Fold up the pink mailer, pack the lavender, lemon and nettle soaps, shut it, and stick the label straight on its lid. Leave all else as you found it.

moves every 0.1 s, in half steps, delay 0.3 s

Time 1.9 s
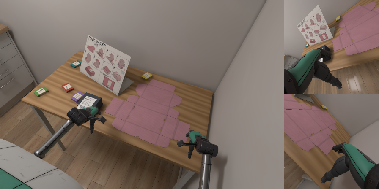C549 R576710346501600500512500599096t515488623i521606624m504606625r487607622l472604602e551674242 L450705371499600500488500401096t515512623i521394624m504394625r487393622l472396602e392678285

hold
Lt507496501i500497499m500499500
Lt537474501i501491496m500491499r500496499
Lt557443487i503475486m500478495r499487495l497496497
Lt549419467i505470479m500462483r497472485l494491493
Lt509414453i504473478m500465479r496470480l490484486
Lt485440465l491484485
Lm500491492r498490491l494490489
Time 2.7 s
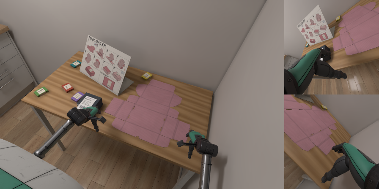C549 R576710346501600500512500599096t515488623i521606624m504606625r487607622l472604602e551674242 L450705371499600500488500401081t565473619i523378616m504377622r487384618l470394602e392678285

Lt487489494i501495494r499495495
Lt492495498i501496496l499497496
Rt507504501i500503499m500501500 Lm501499498l499497497
Rt537527501i501509496m500509499r500504499 Li501497496
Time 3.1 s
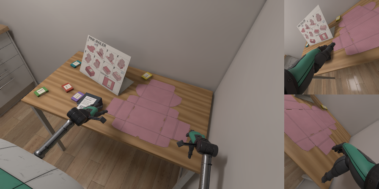C549 R576710346501600500512500599096t515488623i521606624m504606625r487607622l472604602e551674242 L450705371500600500488500401031t561400576i526360602m504347602r483356599l461380589e392678285

Rt557557487i503525486m500522495r499513495l497504497 Lt501501500i500497497l499498497
Rt549581466i505530479m500538483r497528485l494509493 Lt501500500i500499499m500499498l499498497
Rt509586453i504527478m500535479r496530480l490516486 Lt500500499m500498497l500499499
Rt485560464l491516485 Lt499499500i500499499
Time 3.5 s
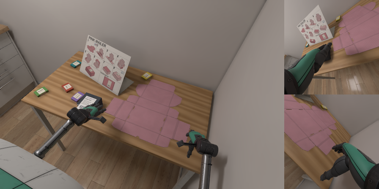C549 R576710346501600500512500599094t540503625i522611622m504612625r487609621l472605602e551674242 L450705371500600500488500401029t556396575i527357597m505348604r483355597l460378586e392678285

Rm501508492r498510490l494510489 Lm500497497
Rt487511494m501503497r499505495 Ll500499499
Rt493504498i501504496l499503496 Lm500497496
Rl499503497 Lm500498497 B502501499
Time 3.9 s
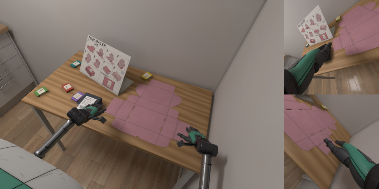C549 R576710346501600500512500599033t566597578i526639602m504651604r483641601l462619590e551674242 L450705371500600500488500401029t556396574i527355596m505349605r483355597l460376585e392678285

Ri501503496 Lm500500499 B506504497
Ri500503496l499502497 Lm500501501 B512508493
Ri500501499l499502497 B518513490
Rl500501499 B524517487
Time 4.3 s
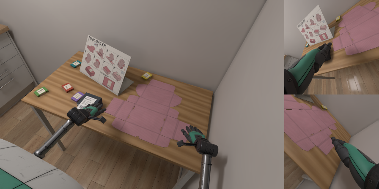C549 R577710346501600500512500599029t556604574i527643598m505654602r483645597l461622587e551674242 L450705371499600500488500401031t555396575i527355595m505346601r483355597l460376584e392678287

B529520484
Ri500501499 B533523481
R500500502l500501499 B537525479
B540527478
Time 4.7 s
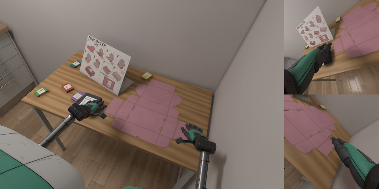C549 R575710351501600500515500599030t556603574i527644597m505653602r483645597l460624584e545674249 L449705380499600500484500401030t555396575i527355595m505347602r483355597l460376584e388678299

B542528477
B543529476
B543529476
B543529476
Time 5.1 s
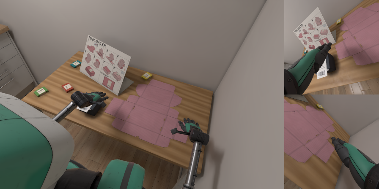C549 R573710361501600500521500598031t556603574i527645595m505653602r483645597l460624584e536674262 L449705398499600500478500402030t555396575i527355595m505347602r483355597l460376584e382678322

B541528477
B538526478
B535524480
B531521483
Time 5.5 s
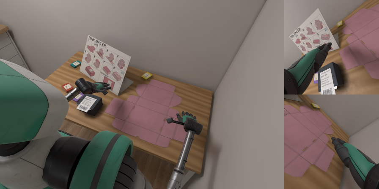C549 R570710373501600500528500596031t556603574i527645595m505653602r483645597l460624584e527674276 L450705418500600500471500404030t555396575i527355595m505347602r483355597l460376584e378678347

B527518486
B521515488
B516511491
B509507495
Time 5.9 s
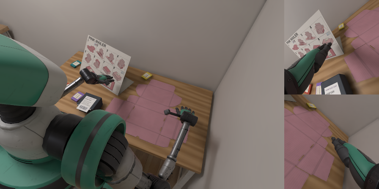C549 R570710382501600499534500594031t556603574i527645595m505653602r483645597l460624584e521674287 L452705435500600500466499406030t555396575i527355595m505347602r483355597l460376584e376678366

hold
hold
L500496494
hold
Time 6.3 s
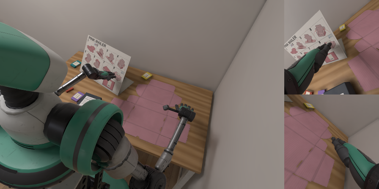C549 R569711386501600499536500593031t556603574i527645595m505654602r483645597l460624584e519674291 L453705441499600499464499407030t555396575i527355595m505347602r483355597l460376584e376678372

hold
hold
hold
hold
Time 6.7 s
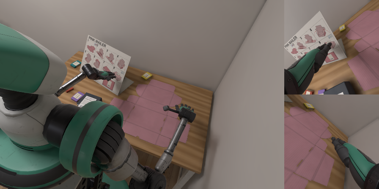C549 R569710385501600500536500593031t556603574i527645595m505654602r483645597l460624584e519674290 L453705440499600500464500407030t555396575i527355595m505347602r483355597l460376584e376678372

hold
hold
R500498500 L500498500
Re504510500 Le502510504
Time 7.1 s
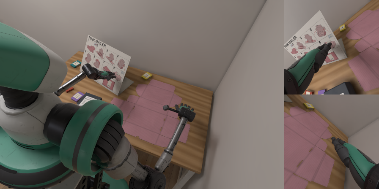C549 R569710385501600500536500593031t556603574i527645595m505654602r483645597l460624584e519674290 L453705440499600500464500407030t555396575i527355595m505347602r483355597l460376584e375678372

Re506518500 Le504518506
Re508526500 Le504526508
Re510528503 L500494500e505528510
R500496500e512532503 Le507532512
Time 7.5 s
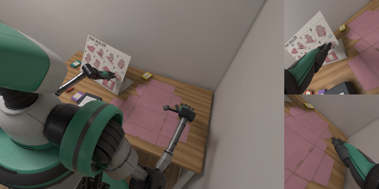C549 R569711385501600500536500593031t556603574i527645595m505654602r483645597l460624584e520676290 L453705440499600500464500407030t555396575i527355595m505347602r483355597l460376584e376680372

Re514534503 Le507536514
Re514536505 Le509536517
Re514534507 Le509536517
Re514532507 Le509534517
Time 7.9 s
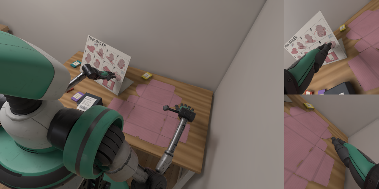C549 R569710385501600500536500593031t556603574i527645595m505653602r483645597l460624584e522683291 L453705440500600500464500407030t555396575i527355595m505347602r483355597l460376584e377686375

R502498500e514530507 L500498500e509530515
R500500500e512526505 Le509528513
Re510520505 Le507522510
R500500500e506514504 L498500498e506516508
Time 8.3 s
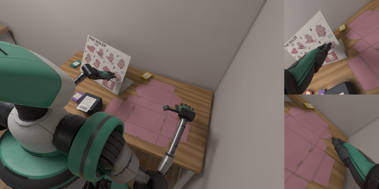C549 R569710385501600500536500593031t556603574i527645595m505653602r483645597l460624584e524690292 L453705440500600500464500407030t555396575i527355595m505347602r483355597l460376584e379694378

Re504508502 Le502508504
hold
hold
hold
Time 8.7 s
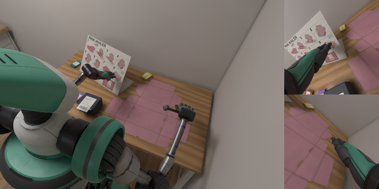C549 R569710385501600500536500593031t556603574i527645595m505653602r483645597l460624584e526693293 L453705440499600500464500407030t555396575i527355595m505347602r483355597l460376584e380698380

hold
hold
R512506505494486502500 L500504496494514504500
R524512507490472503500 L500506492488528505500
R530512508488466503500 L503508490486534507500
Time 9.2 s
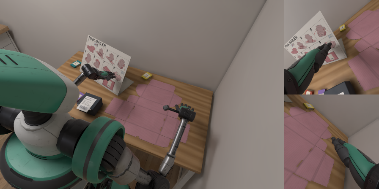C549 R569710385501600500536500593031t556603574i527645595m505653602r483645597l460624584e526693293 L453705440499600500464500407030t555396575i527355595m505347602r483355597l460376584e380697380

R528512508488466503500 L507512488485534509500
R526510507488468501500 L511512487485534509500
R526512507488468501500 L515512485485534509500
R526512507488468499500 L517512487487534511500
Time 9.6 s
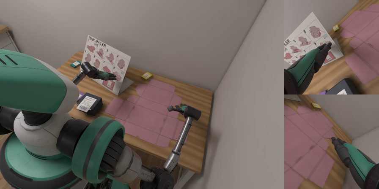C549 R574712386500600492517508598031t556603574i527645595m505653602r483645597l460624584e533688298 L453706438494600492447490416030t555396575i527355595m505347602r483355597l460376584e380696383

R528510508488468499500 L519512487489534511500
R526512507488466499500 L523512487489534511500e517480523
R526512507488466497500 L525512487489534511500e512472533
R528512508488468495500 L523512491491534514500e516470533
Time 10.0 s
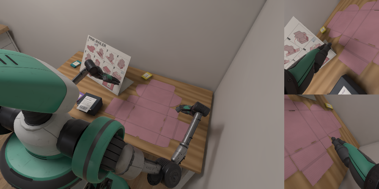C549 R580715388502598483493518598031t556603574i527645595m505653602r483645597l460624584e539681306 L455709435483597485429477434030t555396575i527355595m505347602r483355597l460376584e383692387

R526512507488468495500 L520512495491534514500e518466533
R524512507488466495500 L522512497493534514500e520462533
R524512507488466493500 L520512501493534514500e520458533
R526512507488468493500 L518514507495534516500e520454533
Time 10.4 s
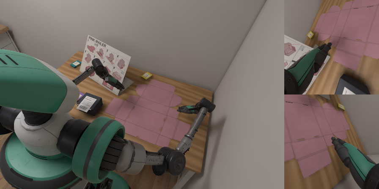C549 R586717389509596475469527591031t556603574i527645595m505653602r483645597l460624584e542675316 L460711433469594484417465456030t555396575i527355595m505347602r483355597l460376584e387686394

R526510507488468493500 L513516515495532516500e522448535
R524510507490466491500 L507518524497532516500e522448531
R524510505490466491500 L500520532497532514500e527454522
R524512505491466489500 L494526544499534514500
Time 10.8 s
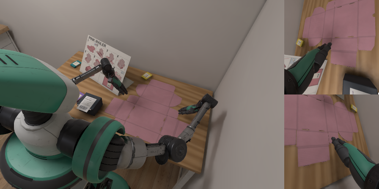C549 R591720390519593469449536578031t556603574i527645595m505653602r483645597l460624584e543668327 L463714434455589489414454479030t555396575i527355595m505347602r483355597l460376584e392676401

R524514505493470490500 L489532549501532514500
R514530503494480494500 L490542534501520510500
R506542500 L495546512
R500542500 L500542500
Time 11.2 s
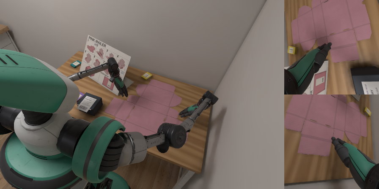C549 R597722391533589469435545561031t556603574i527645595m505653602r483645597l460624584e541661337 L462719442444583500417444501030t555396575i527355595m505347602r483355597l460376584e399667404

R496530498e493500512 L500532498500500498500
R496518498e496512494 L500518498
Rm499500500e496512496
hold
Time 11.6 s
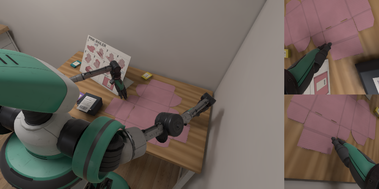C549 R599729392536588470432547556031t556603574i527645595m505654602r483645597l460624584e539656343 L461728445441581504419441506030t555396575i527355595m505347602r483355597l460376584e402669403

R500514502m501499500
Lm501499499
Rm501499501 L500508500
Rm501499502 Lm500499498
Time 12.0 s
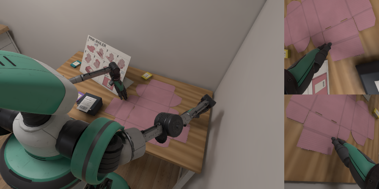C549 R598730391535589472431545557031t556603574i527645595m504654602r483645597l460624584e539657343 L461729445443582504418443505030t555396575i527355595m504347603r483355597l460376584e400670403

L500512500
L500516500
L500518500m500499500
Rm502499502 Lm500500501
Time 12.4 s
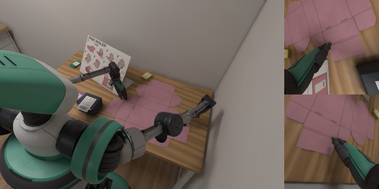C549 R598730391535590472431544557031t556603574i527645595m504654601r483645597l460624584e539657343 L461729445444583504418444505030t555396575i527355595m505347602r483355597l460376584e400670403

Lm499499499
Lm499499499
R500512502m503500500 L500512498
R498508504 L498508500
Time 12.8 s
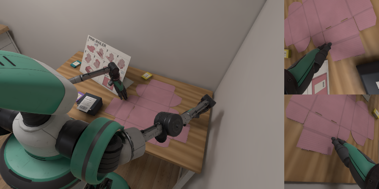C549 R598730391535590472431545557031t556603574i527645595m503654602r483645597l460624584e539657343 L461729445445584504417445505030t555396575i527355595m505347602r483355597l460376584e400670403

R496506504 L498504500m499499498
R488506505 L502508496498498502500m499498498
R482506507 L508514492498498492500m499500499
R478506507m501500499 L511518491499500488500m500501500
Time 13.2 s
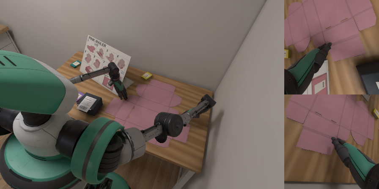C549 R598730391535589472431545557031t556603574i527645595m505653602r483645597l460624584e539659342 L461729445445583504417444506031t555396575i527355595m505345601r483355597l460376584e399670403

R478506507498500500500m502500499 L510516493497500486500m500499498
R484502503505498510500m503502497 L506508494495500478500m502498498
R492494500515498523500m504504496 L502496494496502470500
R490484499519498527500m505506494 L506486492498502464500m504493493
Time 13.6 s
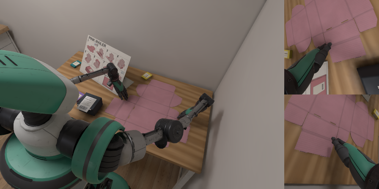C549 R595729393535589472432545558028t556603574i527645595m503648607r483645597l460624584e540664337 L462731444452588504412452505028t555396575i527355595m502351605r483355597l460376584e395674402

R482478503521498527500m504509491 L511482489498502462500m504492492
R469476508517498523500m505512489 L519480485498502470500m505489489
R459478514511498517500m505515486 L529478484497502482500m506487488
R451486519m506517485 L539476482m506485486
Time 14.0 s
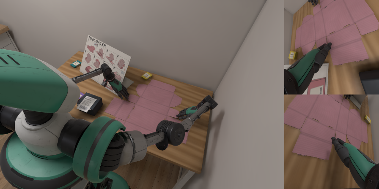C549 R593728393522596482427528562024t556603574i527645595m503641613r483645597l460624584e542662336 L464731444473596502404473505025t555396575i527355595m501357612r483355597l460376584e384679400

R451490519498498498500i500498502m504511487 L541476486498502502500m504491489
R439492523492498492500i500497503m503511486 L547486483500502506500i499502502m503493490
R429496524487498487500i499496505m502509487 L553496477501500510500i499501501m502494491
R424502528481500481500m501506491 L557496475501500516500i500501501m500496494
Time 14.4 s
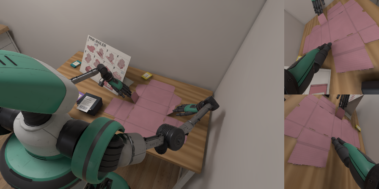C549 R585723396513599489424517563031t556603574i527648592m506651605r483645597l460624584e541669330 L470726441484599501402484506031t555396575i528354594m506347602r483355597l460376584e386680399

R426504530479500475500i500497504m499505493 L561494477501500520500i500501501m499499499
R436516527477498473500m499503496 L561498477501500524500m498501502
R447528523477498473500i500499501m498501499 L559506477502502528500m498502504e601440488
R469520514487500483500 L549516481502502528500e599436479
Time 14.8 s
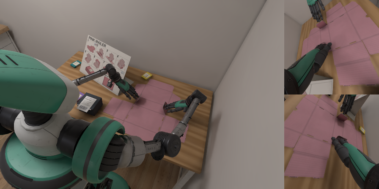C549 R571722402524595479427532561034t556603574i527645595m508660592r483645597l460624584e537676329 L481725436474597501404474506033t555396575i527356596m507340592r483355597l460376584e401675399

R490506505496500494500m499498503 L541522488503500524500m499502503e600436463
R504490496504500504500m498497505 L527524491503500518500m499502503e589446455
R513460491513500517500m498496506 Lm499503503
R521442485519500523500m499495507 L500496502500500498500m500502503
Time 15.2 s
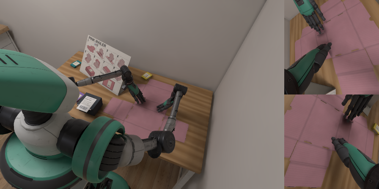C549 R563726405539587468433550555034t556603574i527643597m506662590r483645597l460624584e534678333 L492727432456590502411455506032t555396575i527357597m505342596r483355597l460376584e423662394

R527446475515500519500m500495507 L492478506499500488500m500503503
R530458472509500513500m500496505 L484462505499498480500e415528557
R530462466506500508500 L476458505499498478500e405520557
R525468439498500500500 L456450500497500478500e395518550
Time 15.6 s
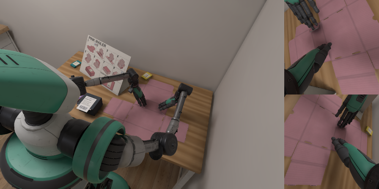C549 R566718403528593477428536559032t556603574i527643597m504657598r483645597l460624584e537676328 L494727432452588503413452506030t555396575i527357597m504345600r483355597l460376584e424660394

R519474407491502489500 L434444494497500482500e384520542
R516480391487502483500e529494401 L417452471498500496500
R514486389485500483500e532476394 L413466445499500514500
R514504389489500489500e522474391 L414480433501500522500
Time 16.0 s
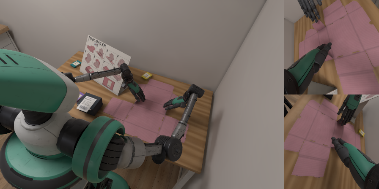C549 R572711393526594479427534560030t556603574i527643597m504654602r483645597l460624584e541676317 L488718432467594502406467506029t555396575i527357597m505347602r483355597l460376584e401664405

R514522391492500496500e506480392 L414490431501498522500
R514534393496500498500e494488397 L414504433501498518500
R514540395e481496405 L414520433499500512500
R512552398 L414536431
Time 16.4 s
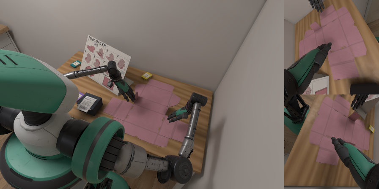C549 R575710369536589471431546557030t556603574i527643597m504654602r483645597l460624584e546672294 L470711421460592503409460506029t555396575i527357597m505347602r483355597l460376584e385666408

R509560408498502500500 L416544433
R505562442 L423556438e424530468
R503556476 L433564446e434528464
R502540496 L458566468
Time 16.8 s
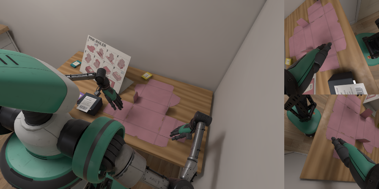C549 R578719347536589471432546556030t556603574i527643597m504654602r483645597l460624584e540673276 L452716406454589504411454506029t555396575i527357597m505347602r483355597l460376584e367671404

R500522502 L487562489500498502500
R492510506 L506540496
R484506507 L516514493
R480504507 L519508491
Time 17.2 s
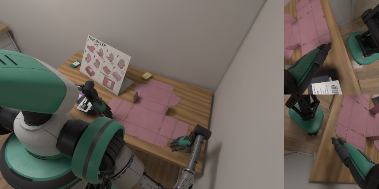C549 R578729342536588470432547556030t556603574i527643597m504654601r483645597l460624584e538675274 L440729397454589503412454506029t555396575i527357597m504347602r483355597l460376584e358676398

R482502507 L520506493498502504500
R488498503505500510500m502502498 L512502495496502492500m502500500
R494492500517498523500m504504496 L502494496497502478500m503498499
R496482500521498527500m503504496 L502486496498500468500m502499499
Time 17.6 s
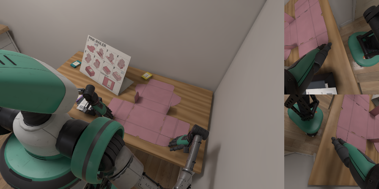C549 R575729343536589471432546557028t556603574i527643597m502650605r483645597l460624584e537676274 L443731395456590503410456505028t555396575i527357597m502349604r483355597l460376584e360677398

R488480501521500525500m500501499 L506486492498500464500m500499499
R476478507517500521500 L513486491498500472500
R467478510511500515500 L521480491499500484500
R463482516 L531476490
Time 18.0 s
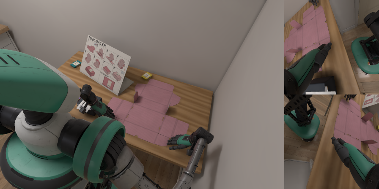C549 R573727344521596482426528561030t556603574i527643597m505654601r483645597l460624584e534678273 L445730394474596502404474506029t555396575i527357597m505347603r483355597l460376584e349676394

R457486518498500498500 L537474488500500502500
R445490521492500492500 L545486482500500506500
R432492526489500489500 L551498479499500510500
R428498530485500483500 L557498477501500514500
